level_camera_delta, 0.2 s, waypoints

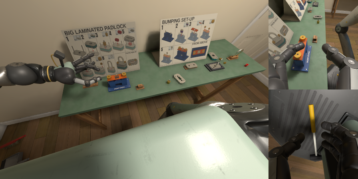R 55 967 -50, -2 100 -3, 72 0 -70, 34, tips 0 -27 145, 23 24 146, 0 25 146, -23 25 146. L -169 311 274, 89 34 31, 31 3 -95, 36, tips 0 28 145, 23 -103 129, 0 -26 146, -23 -98 133. Base. Head -16 58. Camera 1364, 0 85 52, 100 0 0

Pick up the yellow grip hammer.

R499515500500500500501t500500501i500500500m500500500r500500500 L501500500500500500499t500500500i500500500m500500500r500495495 B500500500 E501500
